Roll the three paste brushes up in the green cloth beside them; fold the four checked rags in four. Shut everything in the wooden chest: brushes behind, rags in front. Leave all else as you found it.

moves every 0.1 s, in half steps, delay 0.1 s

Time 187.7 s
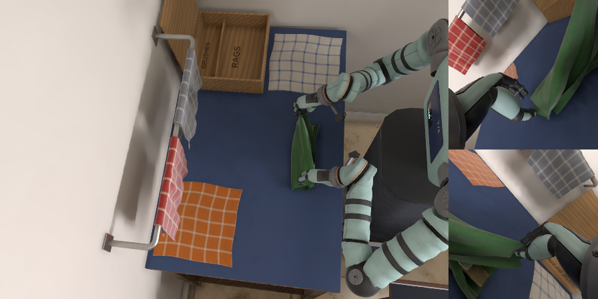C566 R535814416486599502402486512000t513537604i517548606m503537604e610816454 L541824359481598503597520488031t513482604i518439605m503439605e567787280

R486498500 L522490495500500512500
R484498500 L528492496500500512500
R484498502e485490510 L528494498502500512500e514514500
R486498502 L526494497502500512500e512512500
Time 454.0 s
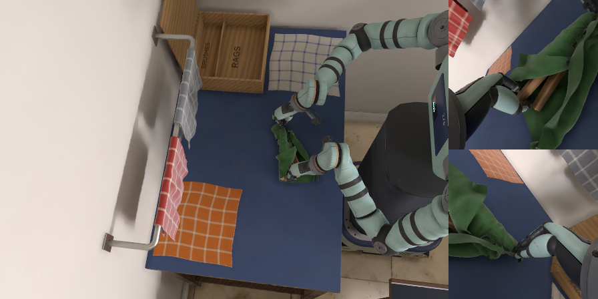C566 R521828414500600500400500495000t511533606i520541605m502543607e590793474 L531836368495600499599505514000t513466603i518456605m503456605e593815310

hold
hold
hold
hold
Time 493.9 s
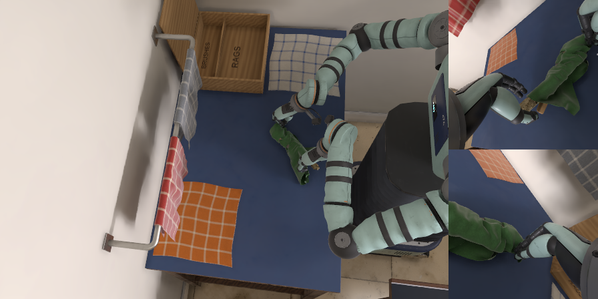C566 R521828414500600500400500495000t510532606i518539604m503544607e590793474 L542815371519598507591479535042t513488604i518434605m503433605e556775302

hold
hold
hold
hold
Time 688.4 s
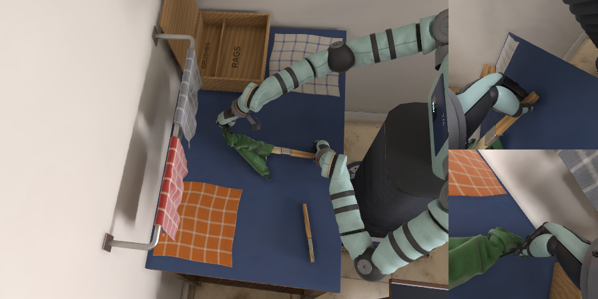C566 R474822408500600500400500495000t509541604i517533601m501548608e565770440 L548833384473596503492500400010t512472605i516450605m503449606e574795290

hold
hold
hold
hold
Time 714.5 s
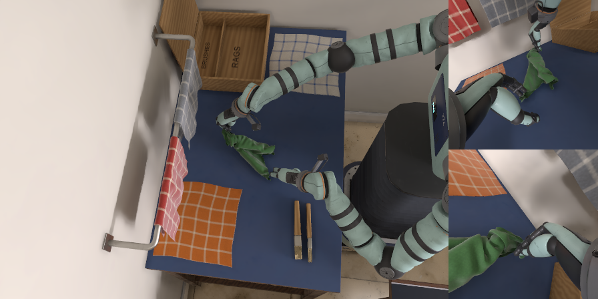C566 R474822408500600500400500495000t509541604i517533601m501548608e565770440 L521821368504591541599502485050t513492605i517430606m504430605e588807293

L495486523486530502500
L495490523488532504500
L493494521489532507500
L493498521489532509500
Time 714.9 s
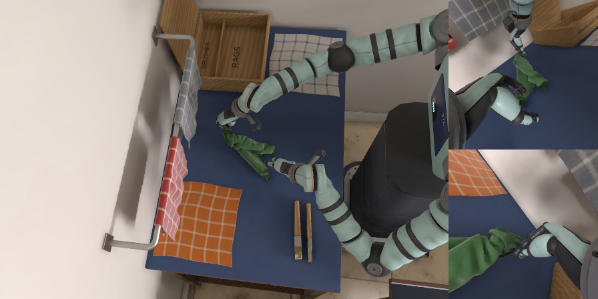C566 R474822408500600500400500495000t509541604i517533601m501548608e565770440 L520820373510595529592502461050t513492605i517430606m504430605e579802294

L493500521489532509500
L493500521491530509500
L495500521491530511500
L495498521491532511500
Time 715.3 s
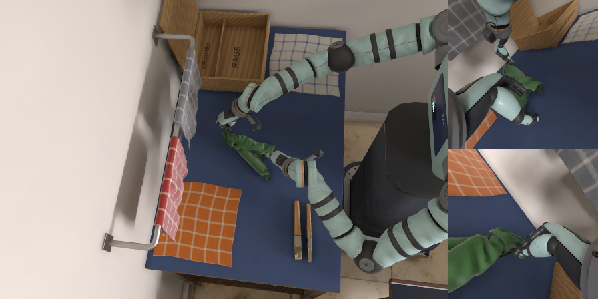C566 R474822408500600500400500495000t509541604i517533601m501548608e565770440 L518821377508598519580505440050t513492605i517430606m504430605e574798296

L493500521491532511500
L493500521491532511500
L495500521491532509500
L494500519491532509500
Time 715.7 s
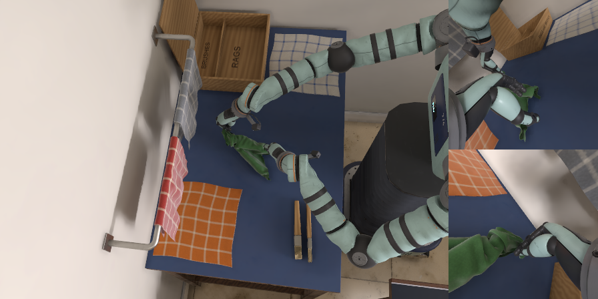C566 R474822408500600500400500495000t509541604i517533601m501548608e565770440 L515821381504599510562506422050t513492605i517430606m504430605e569794300

L495500521491530511500
L493500521491530511500
L495500521489532511500
L495500521489532511500
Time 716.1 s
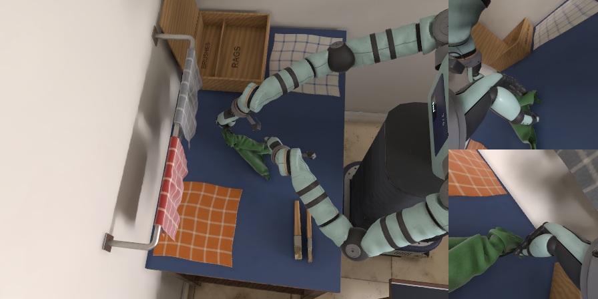C566 R474822408500600500400500495000t509541604i517533601m501548608e565770440 L513822385498600503541503409050t513492605i517430606m504430605e565791304

L492502519491530509500
L492506517493528509500
L492512515495526509500
L490516515497524508500
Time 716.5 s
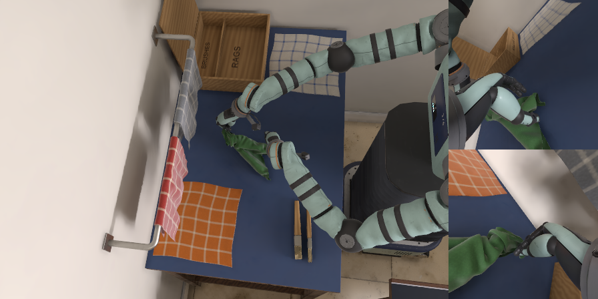C566 R474822408500600500400500495000t509541604i517533601m501548608e565770440 L511824389491600498519500402050t513492605i517430606m504430605e562789310

L489520511499520506500
L491520511501516506500
L493520507501510504500
L497518504498506502500
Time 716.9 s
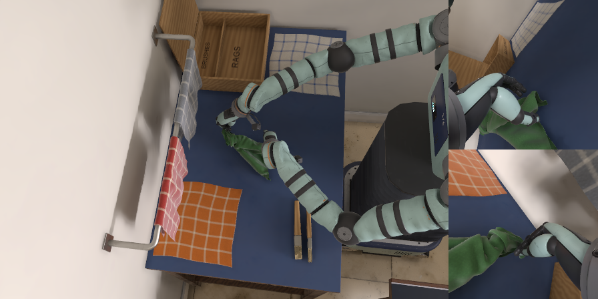C566 R474822408500600500400500495000t509541604i517533601m501548608e565770440 L508830391487599499507500400050t513492605i517430606m504430605e561789314

L498516502500504502500
L498514500
L500510500
L500506500
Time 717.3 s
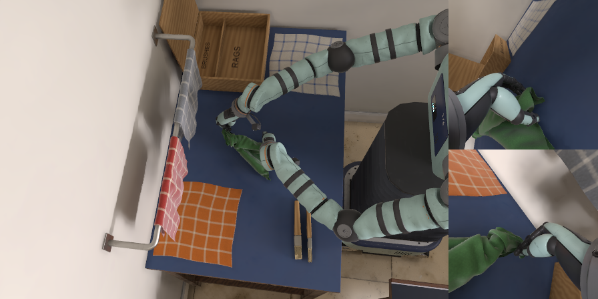C566 R474822408500600500400500495000t509541604i517533601m501548608e565770440 L507834392486599500505500400050t513492605i517430606m504430605e562790316

hold
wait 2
Lt500496500i500503500m500504500
Lt500495500i500504500m500505500
Lt500495500i500504500
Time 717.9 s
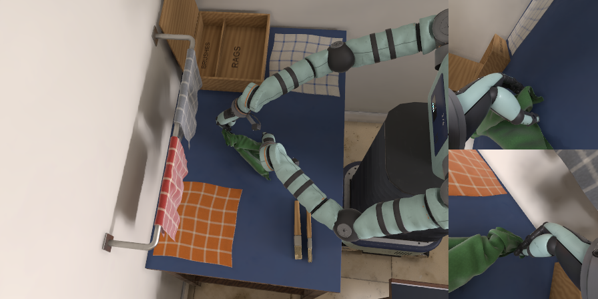C566 R474822408500600500400500495000t509541604i517533601m501548608e565770440 L507834392486599500505500400045t513489605i517432606m504433605e562790316

Lt500495500i500505500m500505500
Lt500496500i500505500m500505500
Lt500496500i500506500m500505500
Lt500496500i500506500m500505500
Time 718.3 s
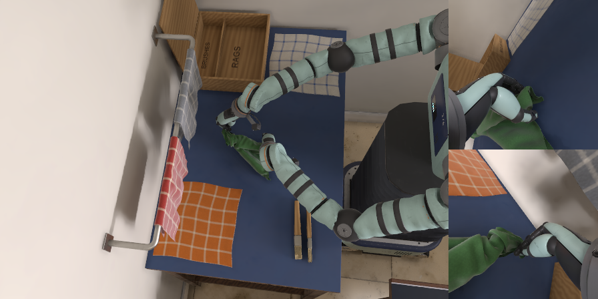C566 R474822408500600500400500495000t509541604i517533601m501548608e565770440 L507834392486599500505500400035t513485605i517437606m504438605e562790316

Lt500495500i500506500m500505500
Lt500495500i500506500m500505500
Lt500495500i500506500m500505500
Lt500495500i500507500m500505500
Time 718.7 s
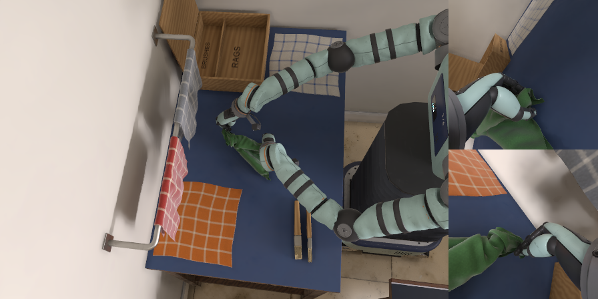C566 R474822408500600500400500495000t509541604i517533601m501548608e565770440 L507834392486599500505500400023t513480605i517444606m504444605e562790316

Lt500495500i500507500m500505500
Lt500495499i500507499m500505500
Lt500494499i500507499m500505500
Li500506500m500505500
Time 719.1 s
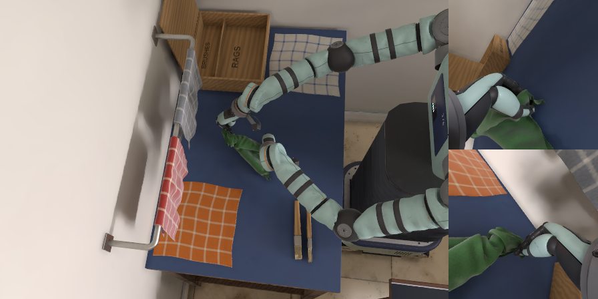C566 R474822408500600500400500495000t509541604i517533601m501548608e565770440 L507834392486599500505500400009t513473604i517454605m504451605e562790316

Li500505500m499505500
Lt499497500i500506499m499505500
Li500506498m500505500
Lt500497501m500505500
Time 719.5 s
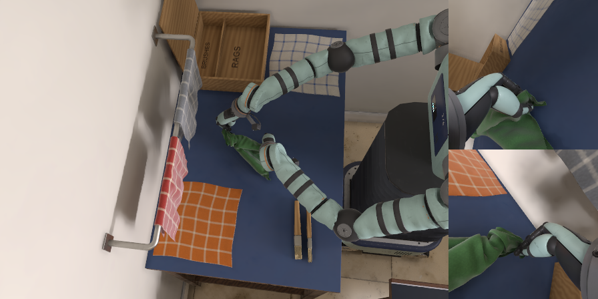C566 R474822408500600500400500495000t509541604i517533601m501548608e565770440 L507834392486599500505500400001t513470604i517458605m503456605e562790316

Lt500495500m500506500
Lt500494500
Lt500492499
Lt501494498i500503499m501502499
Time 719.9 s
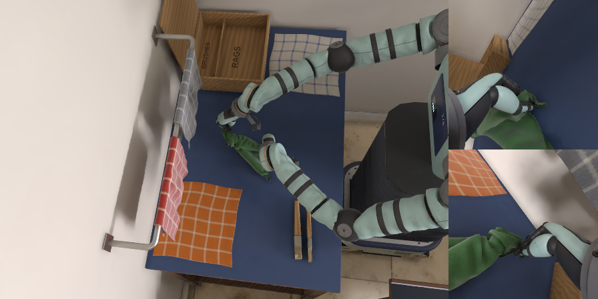C566 R474822408500600500400500495000t509541604i517533601m501548608e565770440 L507834392486599500505500400000t512470606i518459605m503461606e562790316

Lt501489497i499506498m501504498
Lt502485495i499509496m501505497
Li499509496
Lm500505497
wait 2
